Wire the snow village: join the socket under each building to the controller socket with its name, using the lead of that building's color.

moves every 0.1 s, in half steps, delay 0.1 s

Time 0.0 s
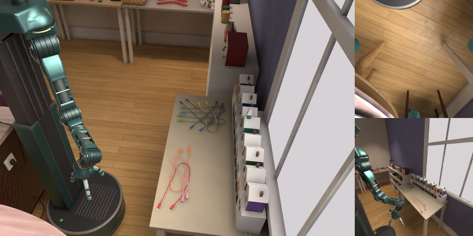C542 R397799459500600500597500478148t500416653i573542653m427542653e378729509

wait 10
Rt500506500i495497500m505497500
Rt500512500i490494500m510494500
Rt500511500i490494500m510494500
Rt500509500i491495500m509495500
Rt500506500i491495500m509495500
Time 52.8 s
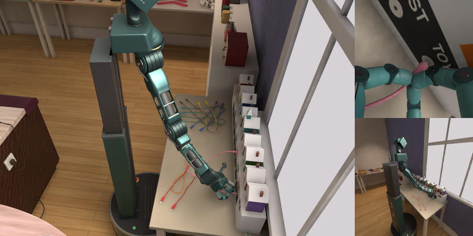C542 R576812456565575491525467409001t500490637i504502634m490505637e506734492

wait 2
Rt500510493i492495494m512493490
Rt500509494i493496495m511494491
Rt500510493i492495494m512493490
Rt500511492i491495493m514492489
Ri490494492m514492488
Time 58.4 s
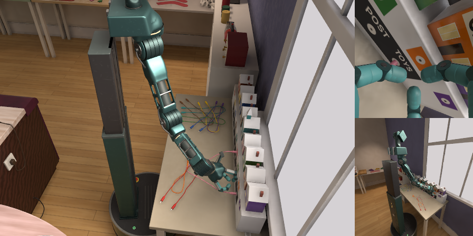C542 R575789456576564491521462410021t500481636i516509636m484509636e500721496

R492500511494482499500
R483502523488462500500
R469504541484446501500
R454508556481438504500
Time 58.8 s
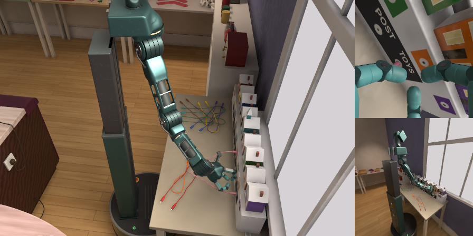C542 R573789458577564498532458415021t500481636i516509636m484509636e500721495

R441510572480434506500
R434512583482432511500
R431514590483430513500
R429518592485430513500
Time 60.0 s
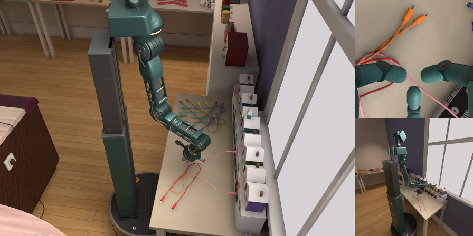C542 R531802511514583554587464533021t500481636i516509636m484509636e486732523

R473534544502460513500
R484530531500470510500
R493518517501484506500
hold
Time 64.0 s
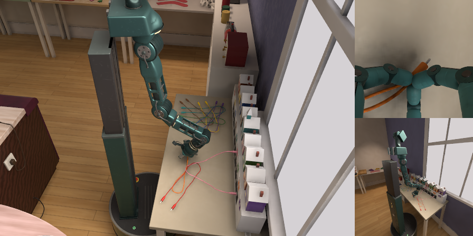C542 R522817530485583554572472563002t500489636i506503633m490506636e488732526

hold
hold
hold
hold
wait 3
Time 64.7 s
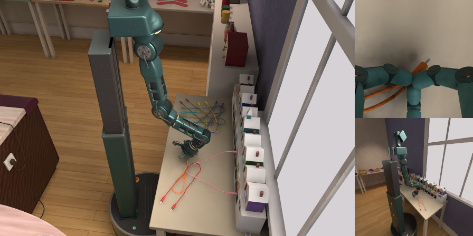C542 R522817530485583554572472563002t500489636i505503633m490506636e488732526

hold
hold
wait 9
R502476498498508491500
R503450495494518480500t500506496i496498497m509495494
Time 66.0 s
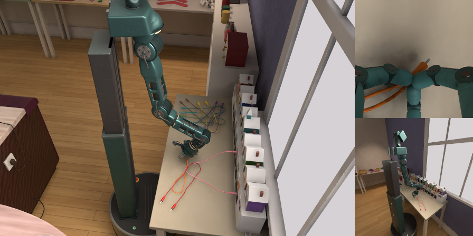C542 R522817530486583554572472563002t500489636i505503633m490506636e488732526

R505424483492530470500t500507496i495497497
R508410469491540464500t500508495i494497496m510494492
R516404452491548462500t500509494i493496495m512493491
R524410440491554464500t500510493i491495493m513492489
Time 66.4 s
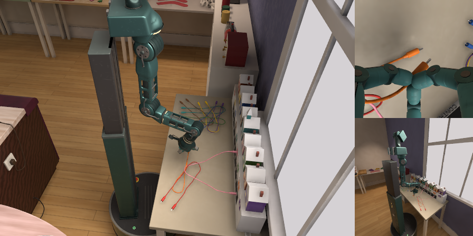C542 R525799523521586547578457545001t500489636i505503633m491505637e469732534

R533420427492558468500
R537432418496558471500
R540444410501558476500
R543454407504558478500
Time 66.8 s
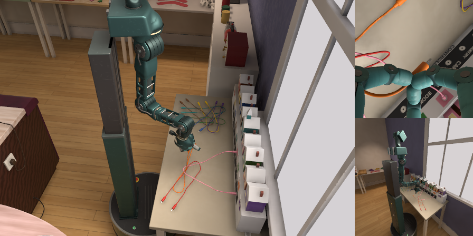C542 R532785509551580531580443518001t500490636i505503633m491505637e466732538

R548464404508558481500
R550474402514558482500
R555486401519558485500
R557496401525558487500
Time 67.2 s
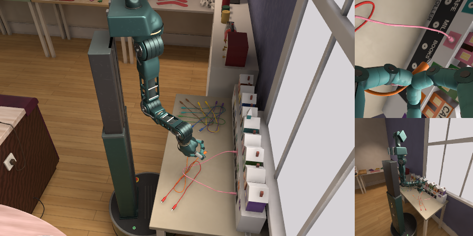C542 R544778486571570509570432476001t500490636i505503633m491505637e476733529

R560508404531558490500
R562518406534558493500
R566530415539556498500
R568538424540554502500
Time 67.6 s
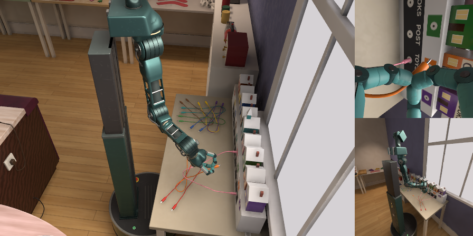C542 R555780469576565497551438441001t500490636i505503633m491505637e483731518

R565544442539548508500
R557544458535540511500
R544538476526528511500
R531528488518520510500
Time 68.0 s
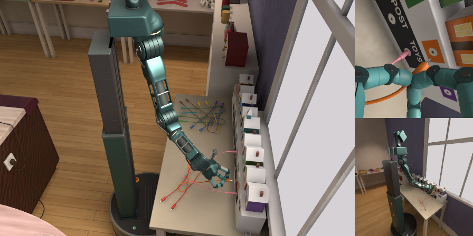C542 R568789457570571491530459414001t500490636i505503633m491505637e495725501

R517516497511510506500
Rt500509494i493496495m512493491
Rt500507495i495497497m510494493
hold
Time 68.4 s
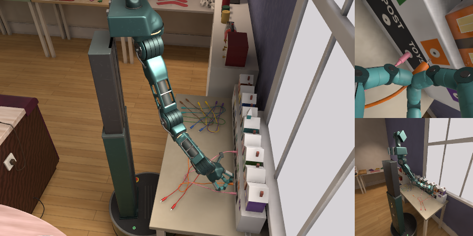C542 R571792456567574492526466409001t500490637i505503633m491505637e500721496

Rt500508495m510494492
R502500500500500502500
R510500500501502504500
R518498500500504508500
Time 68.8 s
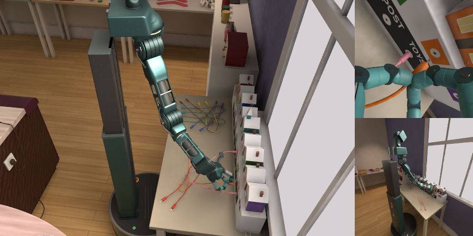C542 R571792456566574491526466409001t500490637i505503634m491505637e500721496

R518500500
R513504498
R509504496
R507502495
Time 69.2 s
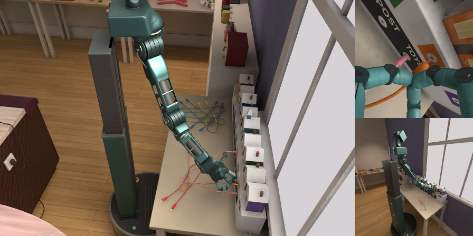C542 R574793456564577490526467409001t500490637i505503634m491505637e503720494

R507502497
R506500499
R508498500
R510496500i494496495m511494491
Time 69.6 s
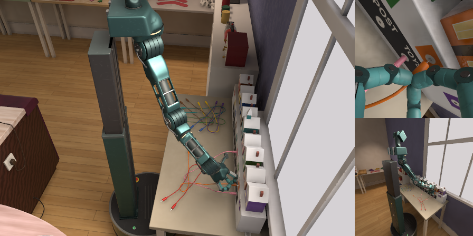C542 R575793456564577491526468409001t500490637i505503634m491505637e505718493

Rt500509493i493496494m512493490
Rt500510492i491495493m514492489
Rt500511492
hold
hold
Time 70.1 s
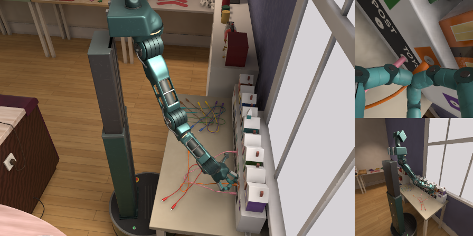C542 R576793456563577491526468409001t500490637i505503633m491505637e505718493

hold
hold
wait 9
R509498498500500490500t500514489i487493489m518490484
R513498496498498481500t500515489i486492488m519489483
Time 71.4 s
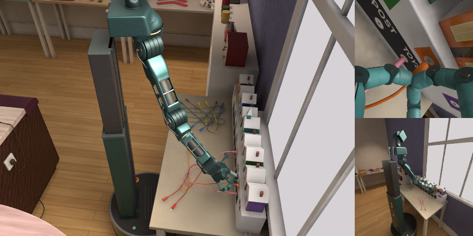C542 R576793456563577491526468409001t500490637i505503633m491505637e505718493

R515500497497498475500
R517496495495498475500m519489482
R524492495495498483500
R532490494498498491500
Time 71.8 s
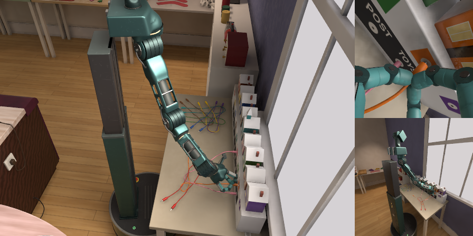C542 R577792455575566490521462410001t500490637i504502633m490506637e503719493

R536492493
R540490492
R536490491
R534492493
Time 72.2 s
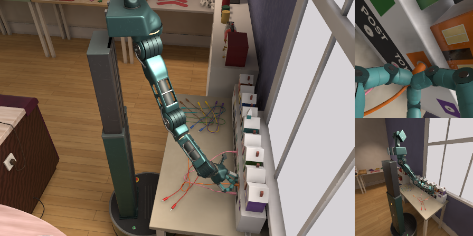C542 R578792455575566491522463410001t500489637i504502633m490506637e505717491

R517496495
R502498498
R500500500
R500500500
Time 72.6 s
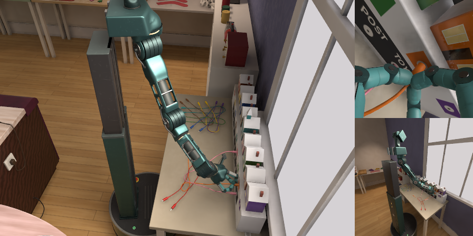C542 R578792455576564490521462410001t500489637i504502633m490506637e503719493

hold
hold
Rt500514489i489493490m518490484
hold
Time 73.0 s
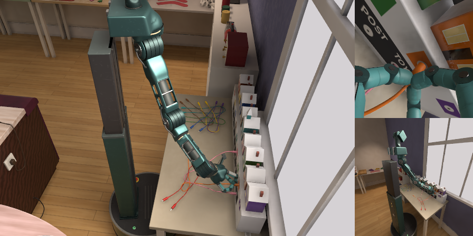C542 R578792455576564490521462410001t500489637i504502633m490506638e503719493

R500500500t500509492i494496493m513492488
Rt500500497i504502500m502499495
R498500500t500493500i512507503m494503499
R496498501t500491500i512507503m493504499
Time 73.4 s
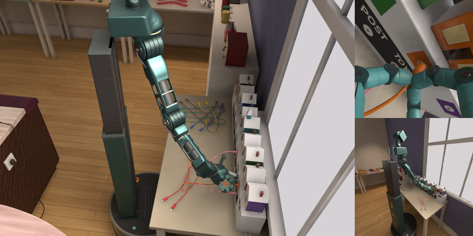C542 R578793455576564490521461410003t500489636i505503633m490506636e503719492

R494492501t500491501m492504501
R491488502t500497500m496502501
R487478502
R479470504498498500500
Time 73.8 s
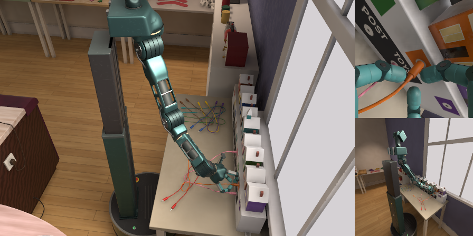C542 R576790455576564490521461410022t500480637i516509636m483510636e501721495

R458474516490482498500m501500500
R438486534480462496500
R423498560474446499500
R416504581471436504500
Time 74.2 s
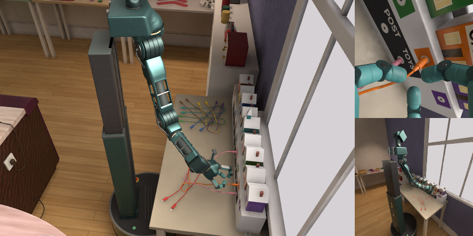C542 R567786460578562498535453419021t500481637i516509636m484510636e495725500

R416512595472434509500
R420520602475434513500
R425526607480434516500
R429530610484434517500
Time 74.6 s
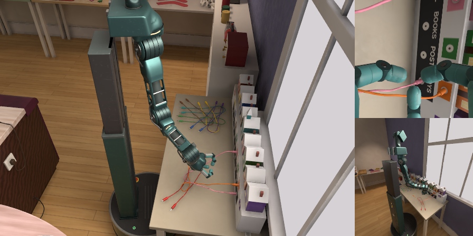C542 R550789480569569520569444454021t500481637i516509636m484509636e487730513

R433534609488436518500
R437538610492436521500
R442542607496436522500
R449546604500436522500
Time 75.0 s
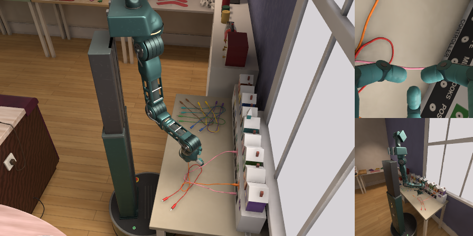C542 R536797503545579541588453494021t500481637i516509636m484509636e480732525

R459548592502442523500
R469546575504450523500
R481542555504460519500
R493534537505470517500
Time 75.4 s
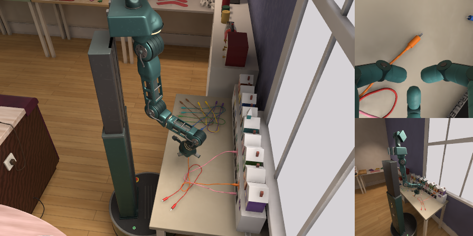C542 R527806522513583553590467529021t500481637i516509636m484509636e480733528

R498520520504484511500
R501508506501494504500
hold
hold
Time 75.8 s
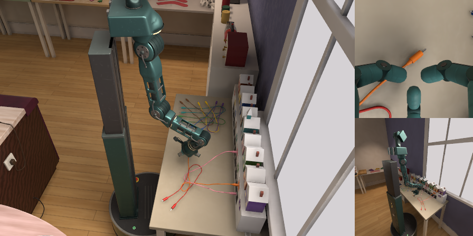C542 R526810525502583556588472538021t500481637i516509636m484509636e485732526

R499508514500502500500
R502520529500504500500
R503532537500504500500
R503538535500504500500
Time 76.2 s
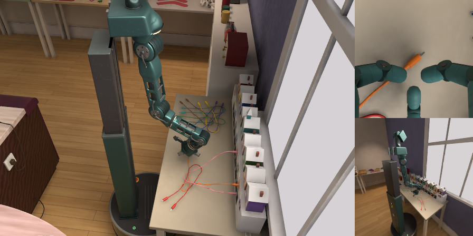C542 R526814530503583556589472537021t500481637i516509636m484509636e485732526

R503538525500504500500
R502534513
R501526504
R500518500
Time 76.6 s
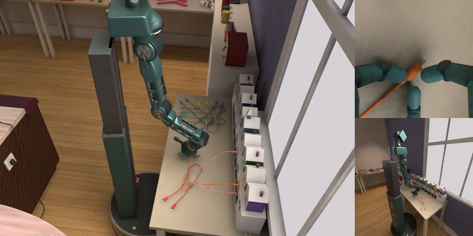C542 R526820533504583556589472535021t500481637i516509636m484509636e487732526

R500508500
hold
hold
R498502500500498500500t500505500i496498500m504498500
R498504500
